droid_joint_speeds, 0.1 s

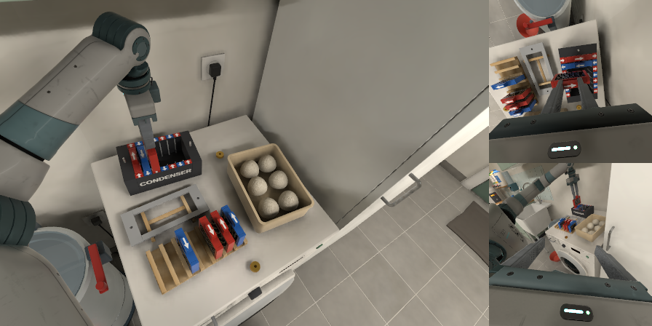R joints 15 65 36 129 -46 86 4, 363 -314 342, 23 87 -44, 85 -40 -34, 128. L joints 98 50 -80 79 90 -105 -37, 677 425 206, 4 2 -100, 91 41 4, 35. Torso joints 660. Base. Camera 241 261 701, 59 -14 -79, -4 -99 14

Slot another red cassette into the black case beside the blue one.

[0.00, 0.00, 0.01, 0.01, 0.00, 0.00, 0.01, 0.00, -0.06, -0.04, -0.02, -0.11, -0.08, 0.08, -0.08, 0.81, 0.000, 0.000, 0.000, 0.00]
